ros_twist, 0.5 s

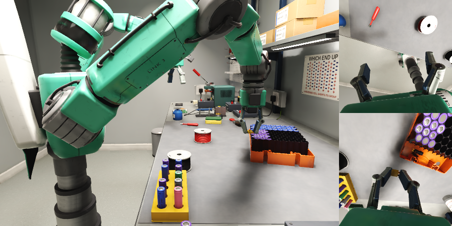R 549 -311 123, -1 1 -100, 79 -61 -1, 20. L 524 145 260, 0 0 -100, 0 -100 0, 116. Base. Camera 1 -796 328, 44 87 -20, 89 -46 -3

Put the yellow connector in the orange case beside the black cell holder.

right_twist: {linear: {x: 0.196, y: -0.087, z: -0.021}, angular: {x: 0.00, y: 0.00, z: -0.21}}
right_gripper: {position: 0.013}
left_twist: {linear: {x: 0.000, y: 0.000, z: 0.000}, angular: {x: 0.00, y: 0.00, z: 0.00}}
left_gripper: {position: 0.116}
cmd_vel: {linear: {x: 0.000, y: 0.000}, angular: {z: 0.000}}
